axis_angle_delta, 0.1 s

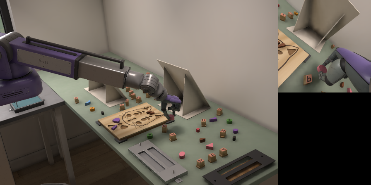R 641 -405 79, 1 -1 -100, 99 13 1, 3, tips 16 29 122, 16 63 122, 7 32 71, -8 28 66, -16 30 57. Base. Camera -75 -1682 883, 37 83 -42, 89 -44 -9

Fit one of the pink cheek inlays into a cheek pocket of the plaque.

position: -4.3 4.9 0.7; rotation: 0.05 -0.03 1.00 4.1; gripper: 0.0; thumb: 0.1 1.1 -0.3; index: 0.2 -1.0 -0.2; middle: 0.0 0.1 -0.1; ring: 0.0 0.0 -0.2; little: 0.0 0.1 0.0
base: 0.0 0.0 0.0
